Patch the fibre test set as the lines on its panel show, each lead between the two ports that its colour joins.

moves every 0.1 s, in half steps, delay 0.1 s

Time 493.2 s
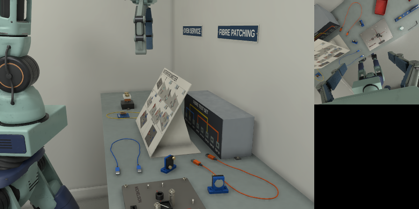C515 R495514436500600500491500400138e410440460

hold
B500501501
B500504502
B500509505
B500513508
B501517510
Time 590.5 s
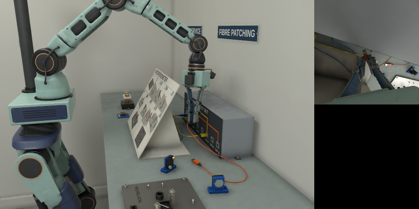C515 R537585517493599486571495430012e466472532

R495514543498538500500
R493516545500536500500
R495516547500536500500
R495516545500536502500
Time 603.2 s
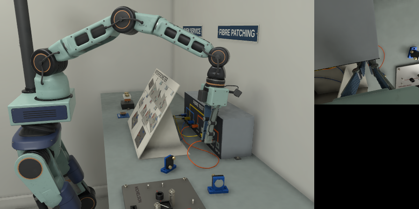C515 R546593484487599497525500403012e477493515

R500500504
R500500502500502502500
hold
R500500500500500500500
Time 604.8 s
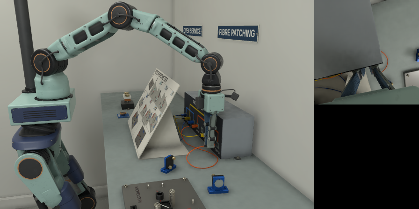C515 R548598485500600500520500402012e474489514

R519498504
R521498506
R525498507
R529498507
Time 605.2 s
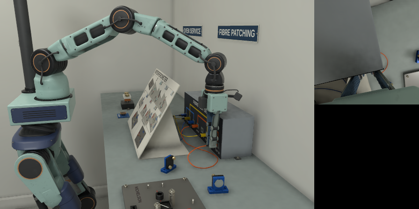C515 R550598486498600500519500402012e476493514

R527498507
R523498505
R515498504
R506498503
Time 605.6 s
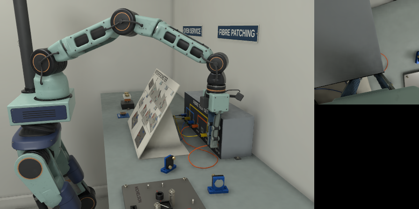C515 R551598486498600500520500402012e477495514

R498498502
R494498501
R494498501
hold
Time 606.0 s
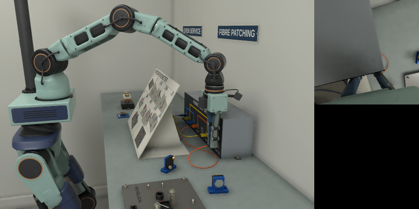C515 R551598486500600500519500402012e476491514

hold
R494498501500500502520
hold
R496498500
hold
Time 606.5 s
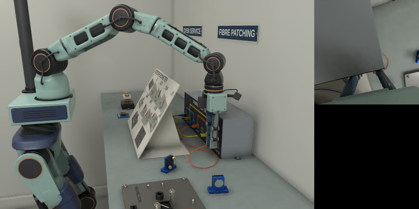C515 R550598486500600500519500402028e476491514

hold
hold
R500490500
R500474500
R498454496
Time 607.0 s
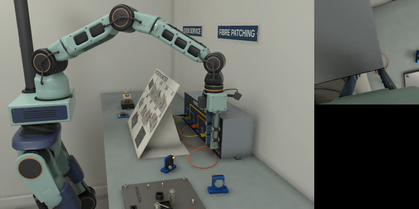C515 R550597486500600500519500402032e475491514

R493438493
R492422487
R492412485
R494404483500500500506
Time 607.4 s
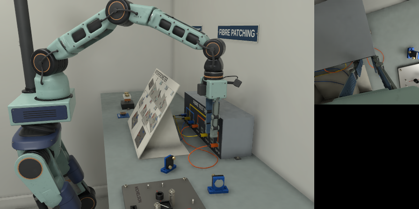C515 R549584484500600500519500402032e472484514

R496404484
R496410484500500500522
R496424486
R497440488500500502525
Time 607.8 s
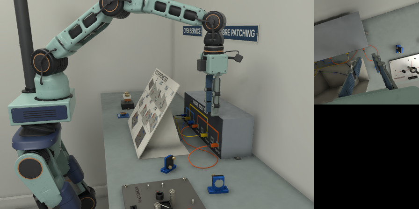C515 R548563481500600500519500402045e467478513

R499458492
R500476496
hold
R500498500
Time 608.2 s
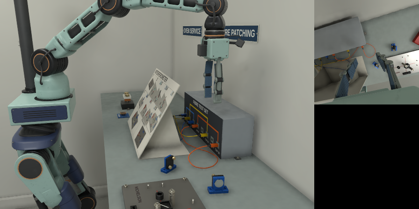C515 R548553479500600500519500402070e467478512

hold
hold
hold
hold
